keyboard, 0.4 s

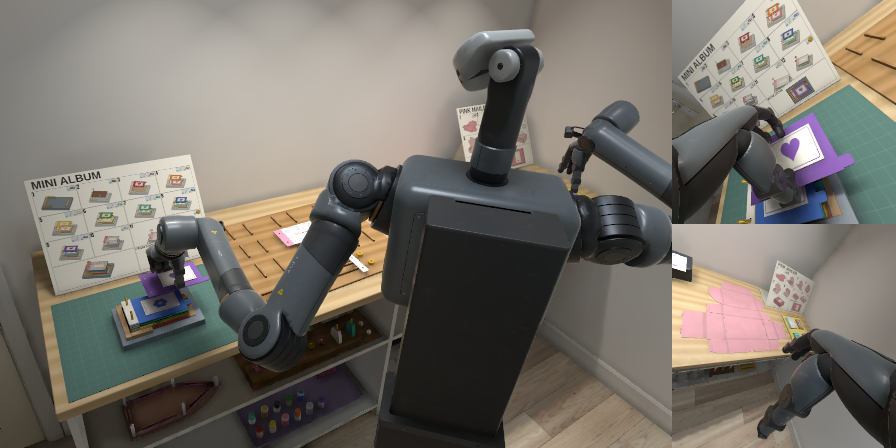R 653 508 1123, 0 100 0, 22 0 98, 96, tips 17 -13 122, 29 106 123, 6 107 125, -18 107 121. L -354 752 922, -1 100 0, 66 0 -75, 31, tips 17 -14 109, 27 -78 109, 6 -45 65, -14 -43 57. Base. Camera 847, 4 52 85, 100 -7 0

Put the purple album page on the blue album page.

L> a43 r1 s33 e1 x15
